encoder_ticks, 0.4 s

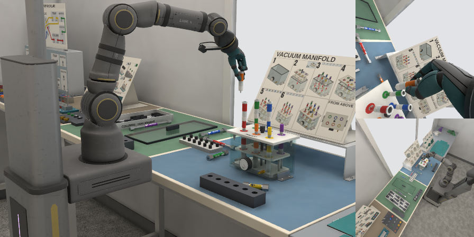R joints 11 7 -6 93 17 39 -45, 545 -109 310, 12 -22 -97, 97 25 6, 4, tips 13 27 104, 13 49 106, 6 38 53. Torso joints 584. Base. Camera -653 -1241 553, 61 76 -23, 78 -63 0
2173,2130,1981,3107,2239,2494,1539,4,13,27,104,13,49,106,6,38,53,584,0,0,2048

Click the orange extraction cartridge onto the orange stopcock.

2308,2178,1953,3120,2421,2502,1267,0,14,41,99,15,36,101,6,38,53,584,0,0,2048
